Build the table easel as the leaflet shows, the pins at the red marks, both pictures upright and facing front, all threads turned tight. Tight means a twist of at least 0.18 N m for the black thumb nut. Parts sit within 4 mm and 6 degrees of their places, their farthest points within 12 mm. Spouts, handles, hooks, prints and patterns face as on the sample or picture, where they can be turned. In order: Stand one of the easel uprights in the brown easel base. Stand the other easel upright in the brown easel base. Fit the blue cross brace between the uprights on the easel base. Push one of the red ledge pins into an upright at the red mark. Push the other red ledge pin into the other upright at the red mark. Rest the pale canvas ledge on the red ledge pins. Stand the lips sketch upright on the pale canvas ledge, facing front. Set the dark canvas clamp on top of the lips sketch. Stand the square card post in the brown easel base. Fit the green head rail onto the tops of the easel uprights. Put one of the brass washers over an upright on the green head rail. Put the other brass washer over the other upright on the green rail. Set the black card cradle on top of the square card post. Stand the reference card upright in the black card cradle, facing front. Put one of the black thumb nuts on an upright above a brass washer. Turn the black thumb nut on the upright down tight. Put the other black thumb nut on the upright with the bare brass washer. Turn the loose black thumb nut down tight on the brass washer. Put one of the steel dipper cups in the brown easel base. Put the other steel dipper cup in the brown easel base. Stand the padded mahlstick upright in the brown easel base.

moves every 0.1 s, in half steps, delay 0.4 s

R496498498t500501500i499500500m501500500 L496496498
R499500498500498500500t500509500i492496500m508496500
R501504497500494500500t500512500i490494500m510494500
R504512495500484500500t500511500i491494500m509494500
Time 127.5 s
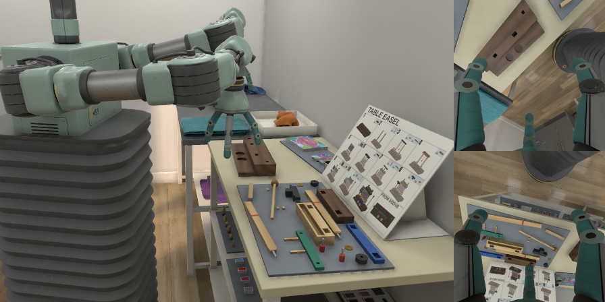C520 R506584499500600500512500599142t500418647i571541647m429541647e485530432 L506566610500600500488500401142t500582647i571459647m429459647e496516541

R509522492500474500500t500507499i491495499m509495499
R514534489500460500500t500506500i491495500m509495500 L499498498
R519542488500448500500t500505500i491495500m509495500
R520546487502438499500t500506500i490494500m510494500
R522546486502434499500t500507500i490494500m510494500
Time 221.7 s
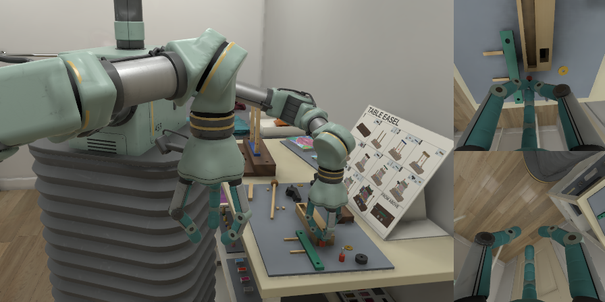C520 R499577374501600503591498542033t500476647i521513646m478513646e442524331 L564628459500600499585501553000t500508646i508496646m494496646e554565530

R586530635586536467500t500505498i494497498m506497498 L484424538414550484500
R587530637587530469500t500497501i502501502m497502502 L482430540415544478500
R585530638589526472500e573570510 L480434536419538473500
R581530636589520472500 L481436533428530472500
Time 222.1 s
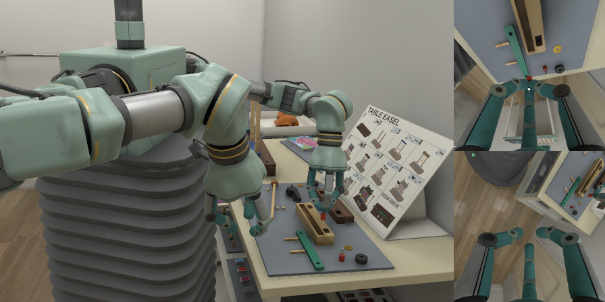C520 R512583392522591536595472512023t500481646i517510645m483510646e442531330 L563609462495595470593515533000t500508646i508496646m494496646e552563548

R571526623582514476500e604584529 L483450525446520478500
R560522606574508482500e609568537 L487464517464512485500
R553520594566502484500 L489476509477508491500
R558522598569498485500 L493484507
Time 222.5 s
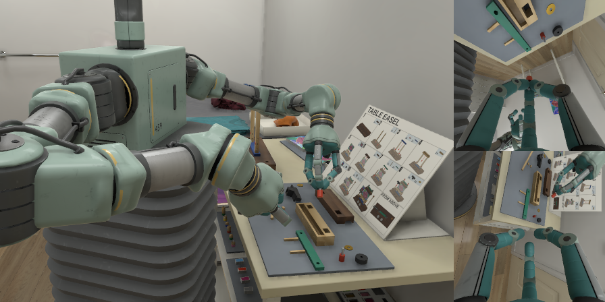C520 R528588415545561565588459478021t500481646i516509646m484509646e449542330 L560597467490572431599513500000t500508646i508496646m494496646e540572570

R563526610577492487500 L495492503
R561522615570490491500
R555512609552490496500 L498498501498500501500
R545498590528494499500
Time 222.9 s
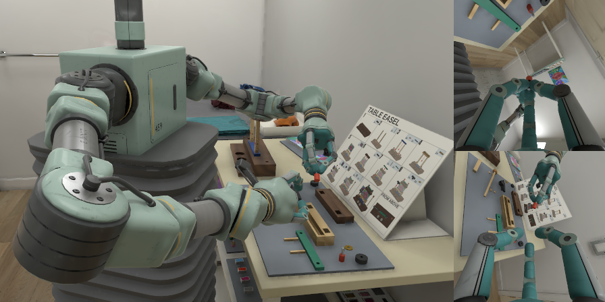C520 R540591433555523581582463455024t500480646i517510646m483510647e465553335 L558589470490553416599501488000t500508646i508496646m494496646e532576578

R535492570 Lm512508493
R524488549
R517490534
R510492520500500500500
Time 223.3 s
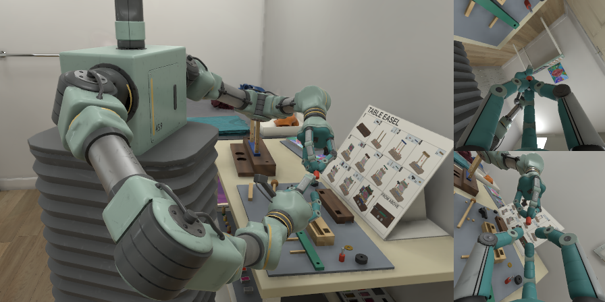C520 R550594451551488585582477448024t500480646i517510646m483510647e485569349 L558589470489551415599500487000t500508646i508496646m494496646e531577579

R505496511
hold
hold
hold
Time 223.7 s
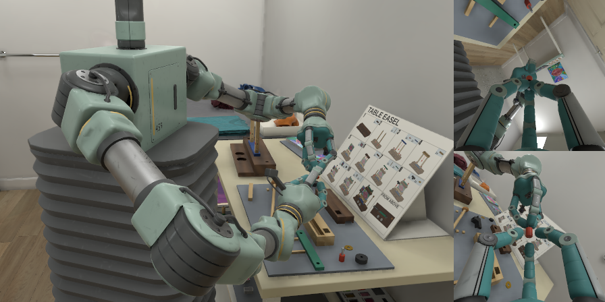C520 R556593461550484585583480448024t500480646i517510646m483510647e492573356 L558589470489551415599500487000t500508646i508496646m493497647e530577579

hold
hold
R498498497 L496496498
R497498495 L496498493
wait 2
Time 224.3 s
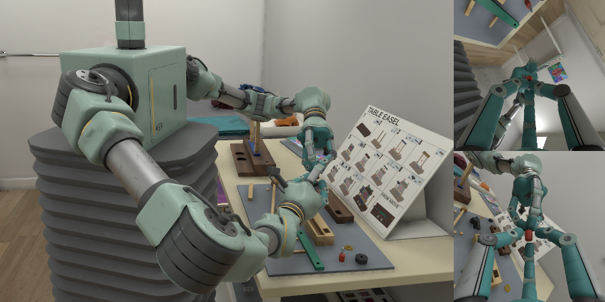C520 R557593462550484585583480448024t500480646i517510646m483510647e493573357 L558589470489551415599500487000t500508646i508496646m493497647e530577579

hold
R497498499 L497496499
hold
Rt500501500i499499500m501499500
Rt500504500i496498500m504497500
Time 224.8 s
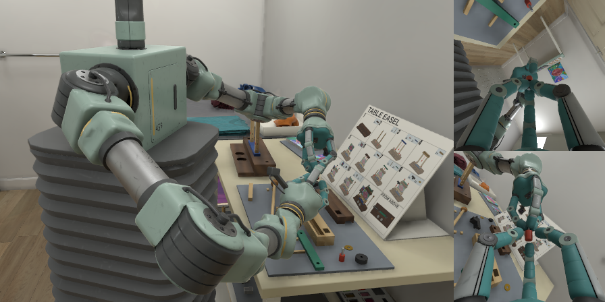C520 R557593462550484585583479448024t500480646i517510646m483510647e493573357 L558589469489551415599500487000t500508646i508496646m493497647e531577579

R496500498
Rt500504500i496498500m504497500
Rt500504500i496497500m505498500
R496498500t500504500i496497500m505498500
Rt500504500i500499500m505498500
Rt500502499i496498498m503498498
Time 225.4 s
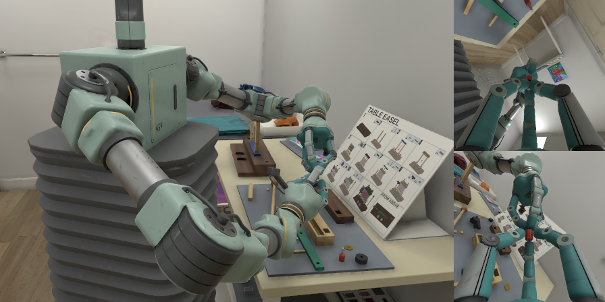C520 R557593462550484585583479448016t500484646i514508647m486508647e493573357 L558589469489551415599500487000t500508646i508496646m493497647e531577579

Rt500509494i486492491m513492491
Rt500515491i479488486m519488486
Rt500514492i481489487m518490488 Lt500491496i488506493m512507493
Ri482489488 Lt500496498i494503497m505503497
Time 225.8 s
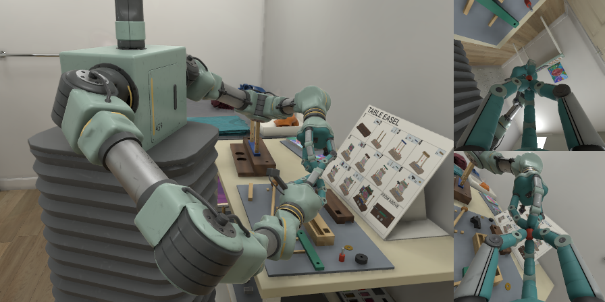C520 R556594461550484585583480448011t500487647i512507647m489507648e493573357 L558589470489551415599500487000t500508646i508496646m493497647e531577579

Rt500513493 Lt500501500i501500500m499500500
Lt500502500i501499500m498499500
Lt500503500i502499500m498499500
Lt500504500i503498500m497498500
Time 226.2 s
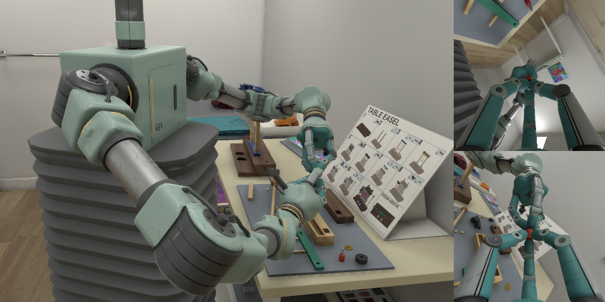C520 R556593462550484585583480448008t500488646i510507646m490505646e493574357 L558589469489551415599500487001t500508646i508496646m493496647e531577579

Lt500506500i506496500m493496500
Lt500505500i505497500
Lt500504500
hold
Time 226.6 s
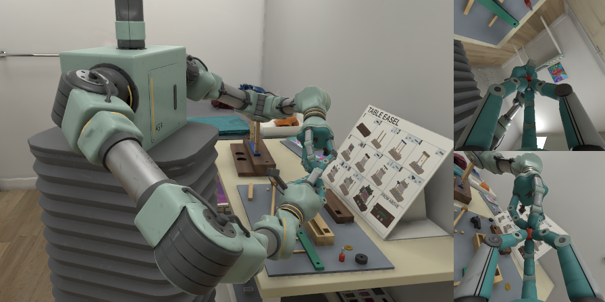C520 R556593462550484585583480448008t500487646i510506646m490505646e493574357 L558589470489551415599500487006t500511646i510495646m491495647e531577579

hold
hold
R486498490 L498488515
R473498479 L500476533502500499500
R446498461 L502456563506504494500
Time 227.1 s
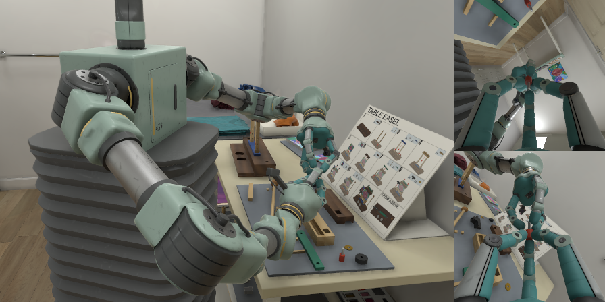C520 R556593462550484585583480448008t500487646i510506646m490505646e493574357 L558589469489551415599500487019t500518646i515491646m485491647e531577579

R426496447 L500440585514510489500
R420496442 L489424602531522473500
R425496446i483488488 L474420611548536460500
R444496460 L459430618562550451500
R460498471 L451448624568558450500
